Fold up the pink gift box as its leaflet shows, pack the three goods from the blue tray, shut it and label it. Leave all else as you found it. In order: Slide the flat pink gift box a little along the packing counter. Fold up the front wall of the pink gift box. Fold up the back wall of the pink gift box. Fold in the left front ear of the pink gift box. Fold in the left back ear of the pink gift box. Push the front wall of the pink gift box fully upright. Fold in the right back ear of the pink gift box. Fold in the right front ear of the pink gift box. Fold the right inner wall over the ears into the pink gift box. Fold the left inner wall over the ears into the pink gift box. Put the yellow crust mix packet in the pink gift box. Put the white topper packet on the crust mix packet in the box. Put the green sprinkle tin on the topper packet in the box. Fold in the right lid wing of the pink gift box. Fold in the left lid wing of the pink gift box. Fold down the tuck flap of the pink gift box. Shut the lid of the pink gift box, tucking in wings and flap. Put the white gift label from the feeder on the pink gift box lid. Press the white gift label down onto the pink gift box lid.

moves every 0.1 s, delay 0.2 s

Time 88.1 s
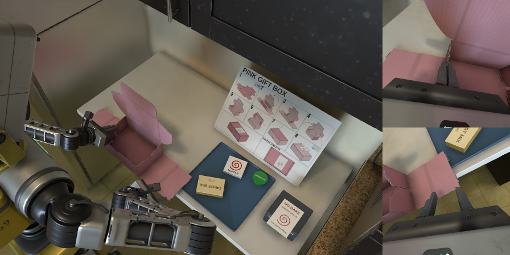C553 R478771372544573552565515425046e510699311 L428766445556552564575500434002e328726426

R499523494509480486500e485516473
R502526503507491493500e486520489
R508522517505500497500
R513516527503506498500
R514507532501508499500
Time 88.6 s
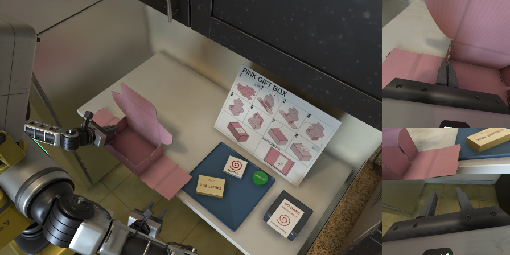C553 R477783367535550580592500460046e503708295 L428766445557552564575500434002e328726426

R513501529500508500500
R508498518
hold
hold
hold
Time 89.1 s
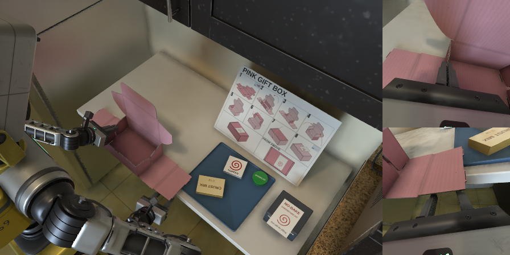C553 R483787381544547577587500450046e501715303 L428766445556552564575500434002e328726426

R508494492500508500500
R515486485500515500500e501497494
R513479487500514500500e503493494
R509473493500509500500e505490493
R502466499e507488493
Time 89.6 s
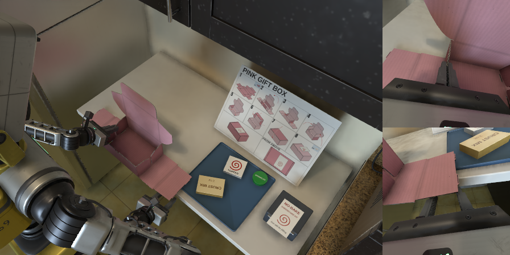C553 R485785378550547573582500443046e501714302 L428766445556552564575500434002e328726426

R495461505499501501500e507488496
R490459510e506491503
R486461514499500502500e505495510
R480466519498500502500e502502520
R476471522497500502500e498509529
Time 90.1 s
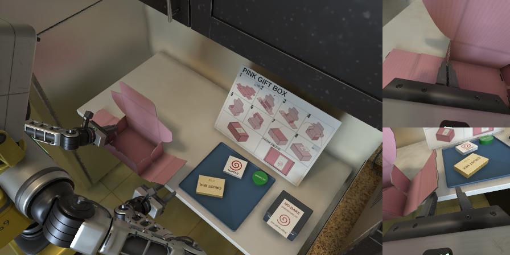C553 R485765378558548566575500434046e504708300 L428766445556552564576499435003e328726426

R473477525498500502500e494514537
R471482527498500502500e490517541
R471488528497500503500e486516543
R473494529496500504500e484513541
R480503528494500506500e485509534
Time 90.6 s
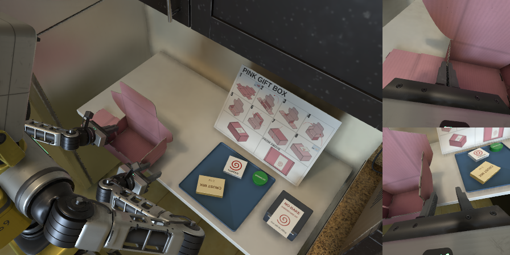C553 R474751388556553564576500435046e502713317 L428766445556552564576499434003e328726426

R487513526491500508500
R496524526490500509500
R505532525490500510500
R514535523491500509500
R520538522491500508500e501496504
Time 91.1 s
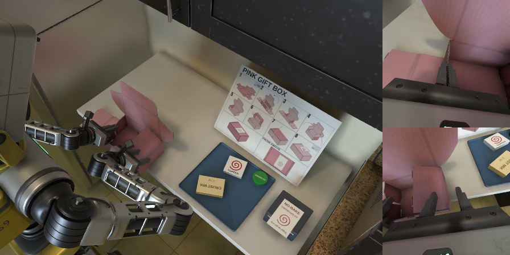C553 R462752403549567556575499434045e495718333 L428766445555552565576500435003e328727426

R524533523492500506500
R522522519495500504460
R515513509498501502460
R509506500499501500460
R504503498500500500493
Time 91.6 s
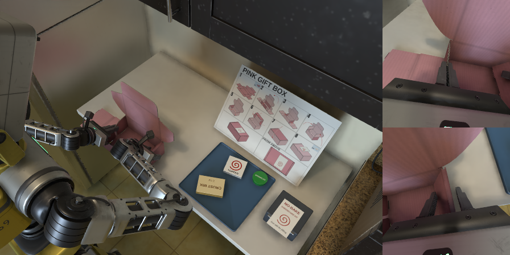C553 R471769417538582544576500435044e494717336 L428766445556552565576500435003e328727426

R503502499500501499495
hold
hold
hold
hold
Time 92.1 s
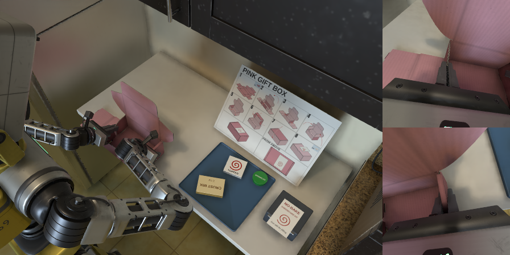C553 R472770417537582544576500435009e495717335 L428766445556552565576500435003e328726426

hold
R503507499500501499508 L500501499500501500508
R503511499
R503515499
R503518498
R502520498
R502521498499502500508
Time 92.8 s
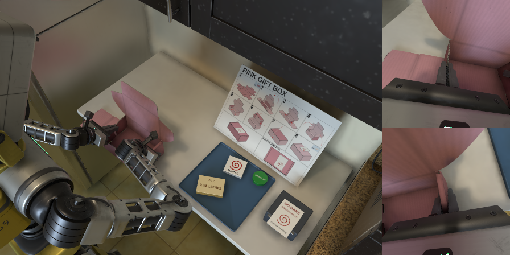C553 R472771417537581545576500435010e494717335 L428766445556552565576500435003e328726426

R502520498
R503519498 L501500500501501500540
L501500500501501500540
L501500501500500499522
hold
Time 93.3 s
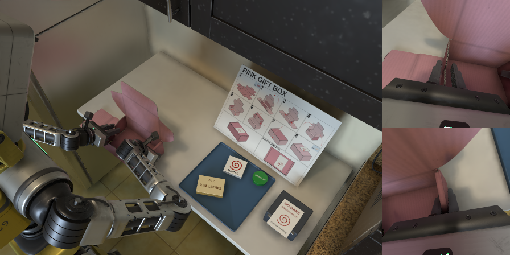C553 R472773417536583543576501435010e494718335 L428766445556552565575500434039e328726426

R503516498 L500498501499501501500
R503508498 L495487497496502505500
R503500498e502498500 L489476493492504508500
R503498499 L483475491491506508500
R502498500 L477481494493507507500
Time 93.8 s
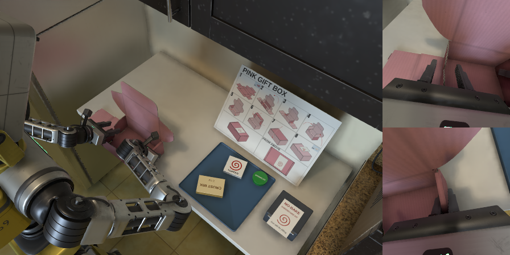C553 R472773417536583542576500435010e494718335 L426762444555557561574500433046e327725427

L470492501498510503500
L463503507502512498500
L456512508503511496500
R500500500500500500508 L454520508503508495500
L456529506503502495500
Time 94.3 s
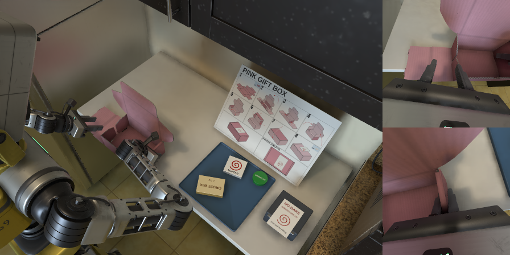C553 R473772417538582543575500434010e495717336 L410757443561563548561500421046e312704434

L459536503503497495500e493495494
L467537504504495495500
L477534505504495495500
L490533505503498496500
L502530507503501496500
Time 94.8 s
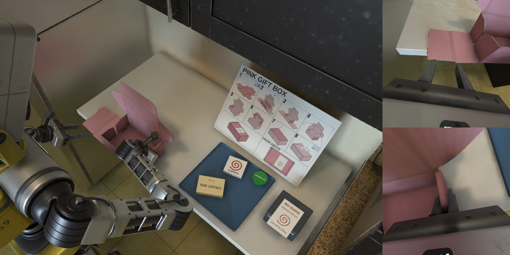C553 R473772417538582543575500434010e495717336 L388774446566554552561500421046e303692432

L512522512503501496500
L519515516502499497500
L522506518501497499500
L520500517500497500500
L512498511500498500500
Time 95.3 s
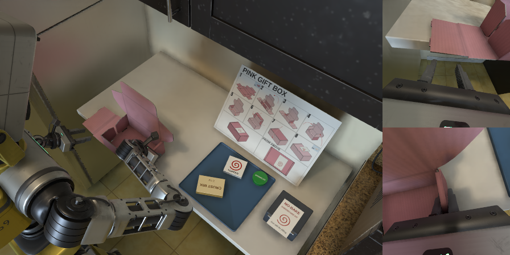C553 R473772417538582543575500434010e495717336 L392787452569547555562500422046e306706426

hold
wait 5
L500501499
hold
hold
hold
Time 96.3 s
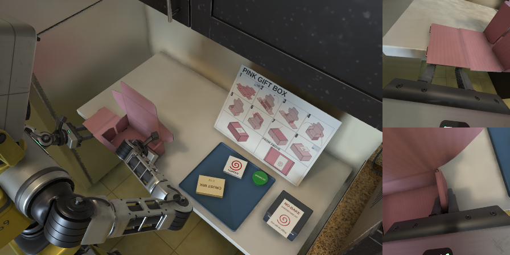C553 R473772417537582543575500434010e495717336 L397786456568547557564500423046e308710426

R500500500500500500490 L491493507500493500500
L483485513500487500500
L485478511500489500500
L493472506500494500500
L501465500500497501500
L508460495499499501500e498475514
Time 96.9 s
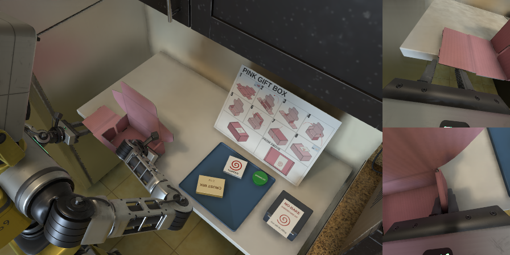C553 R473772417538582543575500434009e495717336 L391780459560547565574500432046e306706427

L513460489498500501500
L517462486498500502500
L522467481498500502500
L526472478498500501500
R500500500 L529478475498500501500
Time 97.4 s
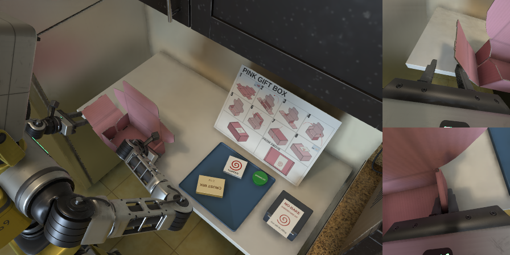C553 R473772417537582543574501433009e495717335 L396760455557550565575500434046e305695433

L531484474497500502500
L531490478497500503500
L530495485496500503500
L529504491494500505500e535531500
L530512493491500506500
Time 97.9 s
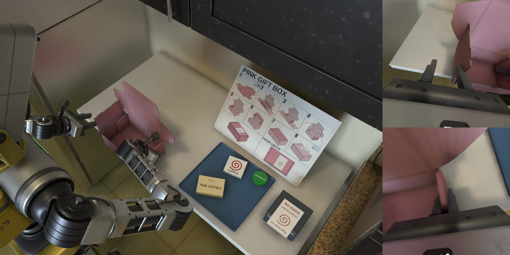C553 R473772417537582543575501434009e495717335 L410749443555555563575500434046e313712430

L530524498488501508500
L530535504485501508500
L524537516487499509500
L520533522490499508500
L519528524493500506500
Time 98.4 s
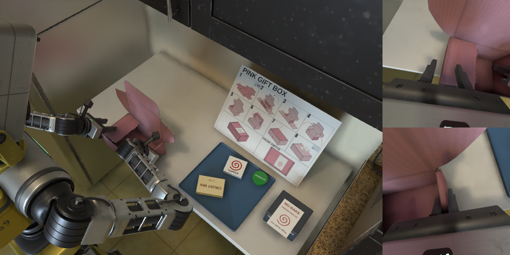C553 R474773417538582542574499433009e495717336 L426758441546572553575501434046e332725431

L516522522495500504460
L507513515498499502460
L499505508500499501474
L496505507
hold
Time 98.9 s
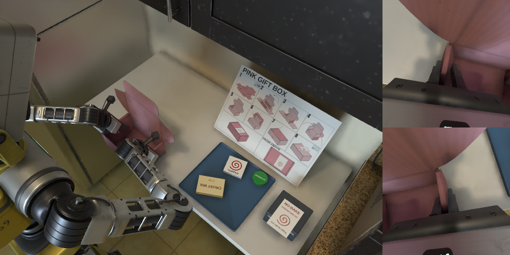C553 R473773417538582542574500433009e494717336 L436770451539582542575499433024e342727433

hold
hold
hold
hold
hold
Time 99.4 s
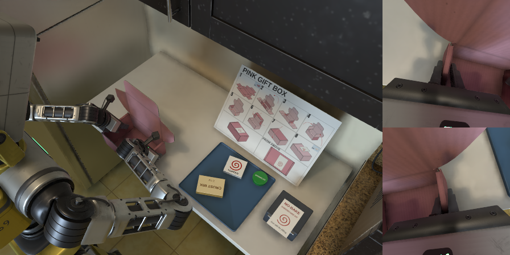C553 R474773417538583541574500433009e494717336 L435770451541582541574496433019e341726433

hold
hold
hold
hold
hold
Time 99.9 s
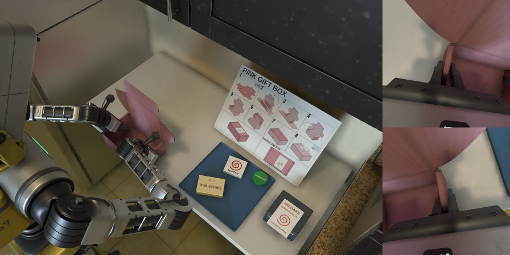C553 R474773417538583541574500433009e494717336 L435770451541582541574496433019e341726433

hold
hold
hold
hold
hold
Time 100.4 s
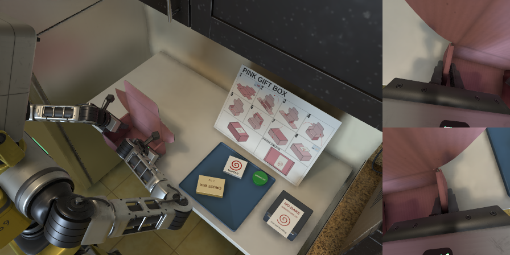C553 R474773417538583541574500433009e494717336 L435770451540582541574496433018e341726433

hold
L498506503
hold
hold
R497499501502497499508 L499510501500498501497
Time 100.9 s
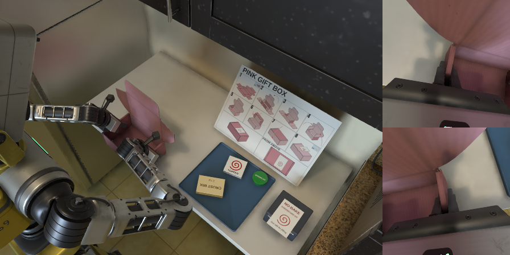C553 R474773416538583541574499432009e494717336 L435770452539582542574499433009e341726433

R497499501502497498531 L499514501
L499518501e502503497
R500498500 L498521500500498500508e500503496
R496486495501499500500 L498526500e499505494
R490470489 L498520500
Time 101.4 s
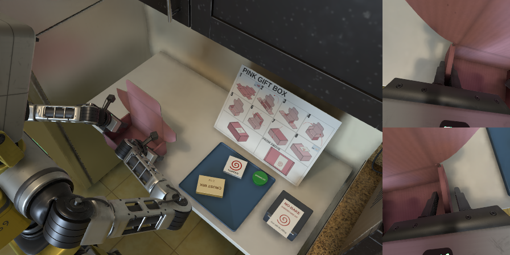C553 R472772416538582542575499434040e494717336 L435770452538582543574500433009e342726434

R487460484 L498520500
R489458483499501500500
R498465484499504502500e508490499
R510474485498508504540e509490495 L498517500
R527483484497515506540e510492488 L498508500
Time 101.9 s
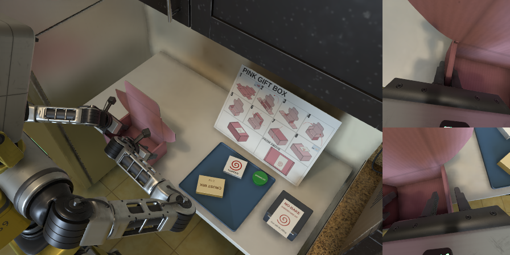C553 R467756409538582544575500434040e497714334 L435773452538582543575500434010e343726433

R539489483497522508538e511492482 L500500500
R547491481497525509500e511490478 L512498498
R551491479496526510500e511489476 L526498495
R553493478496526510500e510489477 L534499493501500500500
R553493479497526510500e509488479 L536500493
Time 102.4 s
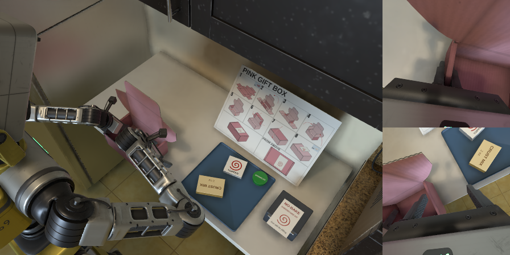C553 R480747401539587530555504416096e503709327 L436773452538582542575499434010e344727433

R553492479497526510500 L533500494
R552492479497526510500 L528499494
R549493480497524509500 L516500496
R542494483497521507500 L505500499500500500525
R524496490498512504500
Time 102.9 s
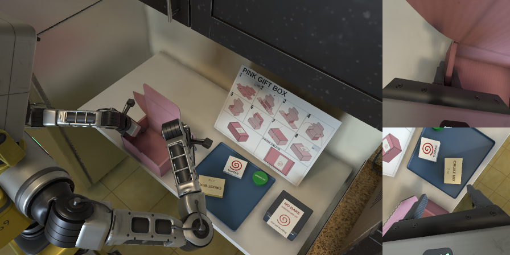C553 R512742388528596504502504400096e508703316 L455773449538582543575500434010e363731430

hold
hold
L498497499
R500501501500500500500 L490479489
L481460480
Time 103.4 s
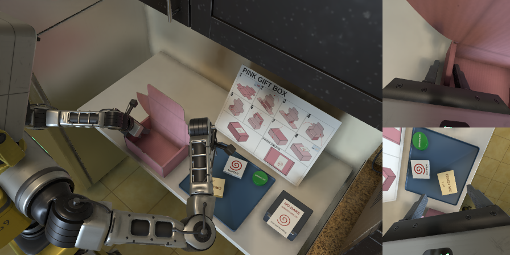C553 R524740383520598496482500402096e509701315 L457772448538582543575500434035e364731430

L478452479
L480453483498498500500e498494508
L486459492488489499500
L491465500477480499500
L494468505472477498500
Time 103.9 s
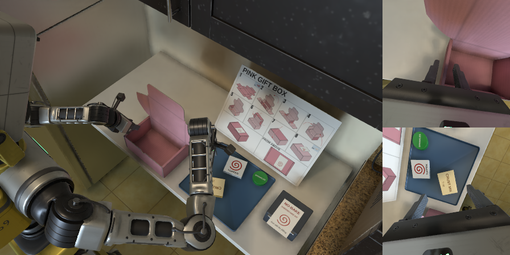C553 R524740384520598496482500402096e509701315 L449755441538582543575499434035e360729433

L495469508471477498500e517488510
L495468510471477498500e509476524
L495467512472477498500e502471529
L496468511472477498500e496471527
L497469510471477498500e491470525
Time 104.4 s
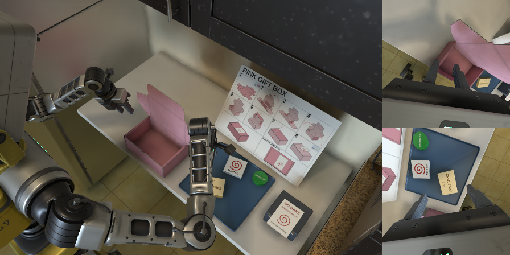C553 R524740384521598496482500402096e509701315 L444734443530595511594473479035e369724437

L501472511471476498500e488471522
L506476513472476498500e487472519
L512480514472477498500e494480512
L518483515472477497500e504493503
L523488516472477497500
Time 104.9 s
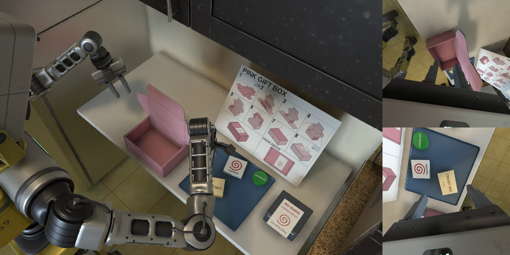C553 R524740384521598496482500402096e509701315 L444718449538589476589473538035e364707450

L523491516474479498500
L515495510485488499500
L505498503496496499500
L500500500
hold
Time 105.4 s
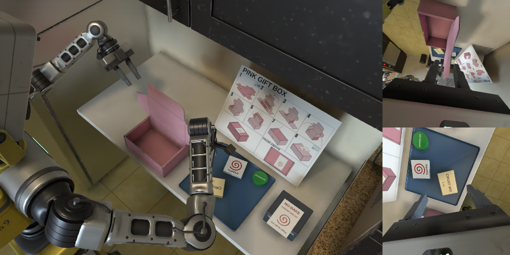C553 R524740384521598496482500402096e509701315 L454712457554571455566497575035e369706451

L500502500
R500505500e501504499 L500506500e500505500
R500514500e501512499 L500513500e500513501
R500520500e500519500 L500520500e500520500
R500521500e500521500 L500522500e500521500
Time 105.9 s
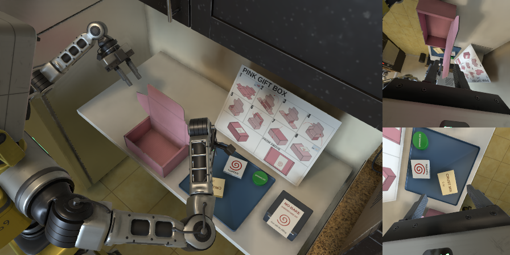C553 R524740384521598496482500402096e509701315 L454712457555571456566496575035e368707450

R500519500e500520500 L500519500e500520500
R500513500e501515500 L500513500e501514501
hold
hold
hold
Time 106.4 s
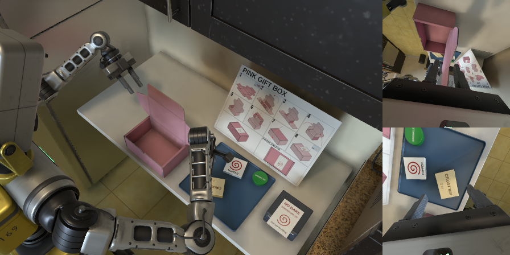C553 R524751384520598496482500402096e509711315 L454723457555571456566496575035e368717451

hold
hold
R501520499500500500497 L508510495500500500497
R501539499 L517521489500499500500
R501547499499501500497 L521525486
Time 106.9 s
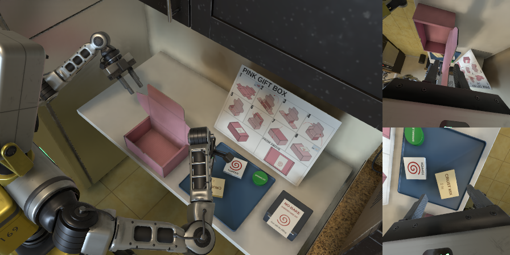C553 R524751384521598496482500402096e509712315 L454723457555571456566496575035e368717451

R501544500 L519523487499499500497
R500536500500500500497 L516520488
R500527499 L513517491500499500497
R500515499501500500497 L508510495
L503502498500500500497
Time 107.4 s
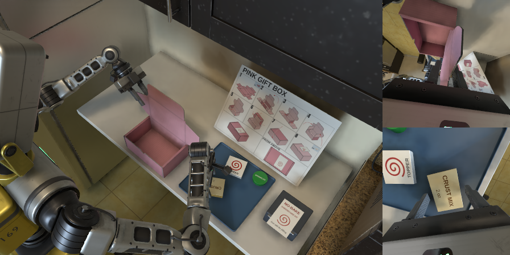C553 R524772383520598495481499402087e506719314 L463734452555570456565497576029e373723446

hold
R500500500500500500497 L500500500500500500497
hold
R500500501500500500497 L500500500500500500497
hold
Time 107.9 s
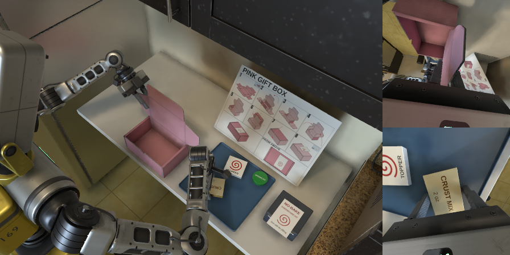C553 R524777383520598496481500402081e505721314 L466737450555571456564497576020e374724445

R500500500500500500497 L500500500500500500497
hold
R500500500500500500497 L500500500500500500497
hold
R500500500500500500497 L500500500500500500497
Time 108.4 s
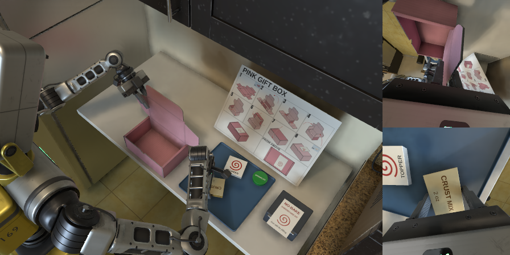C553 R524777383520598496481500402075e505721314 L466737450555571456564497576014e374724445

hold
R500500500500500500497 L500500500500500500497
hold
hold
hold
